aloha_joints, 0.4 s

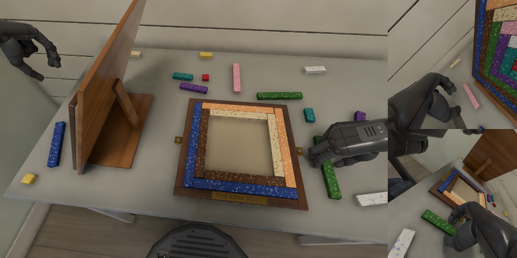R joints 99 84 -95 119 120 -66 -63, 360 -286 820, 0 0 -100, 2 100 0, 36, tips 15 21 125, 24 72 125, 6 72 125, -10 40 66, -22 39 60. L joints 66 80 -31 110 83 -79 16, 479 405 955, 1 0 -100, -98 17 -1, 34, tips 15 -22 125, 24 -72 126, 6 -72 126, -10 -40 66, -21 -38 59. Torso joints 174. Base. Head 6 47. Camera 156 9 1241, 54 7 -84, 10 -99 -2
[1.144, 1.404, -0.547, 1.914, 1.443, -1.376, 0.273, 0.36, 0.015, -0.022, 0.125, 0.024, -0.072, 0.126, 0.006, -0.072, 0.126, -0.010, -0.040, 0.066, -0.021, -0.038, 0.059, 1.734, 1.464, -1.653, 2.071, 2.091, -1.144, -1.094, 0.37, 0.015, 0.021, 0.125, 0.024, 0.072, 0.125, 0.006, 0.072, 0.125, -0.010, 0.040, 0.066, -0.022, 0.039, 0.060, 0.174, 0.000, 0.000, 0.000, 0.106, 0.821]

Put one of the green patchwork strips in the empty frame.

[1.144, 1.404, -0.547, 1.914, 1.443, -1.376, 0.273, 0.36, 0.015, -0.022, 0.125, 0.024, -0.072, 0.126, 0.006, -0.072, 0.126, -0.010, -0.040, 0.066, -0.021, -0.039, 0.059, 1.732, 1.466, -1.654, 2.073, 2.089, -1.141, -1.096, 0.26, 0.015, 0.028, 0.124, 0.024, 0.066, 0.125, 0.006, 0.068, 0.125, -0.010, 0.040, 0.066, -0.021, 0.039, 0.059, 0.174, 0.000, 0.000, 0.000, 0.107, 0.822]
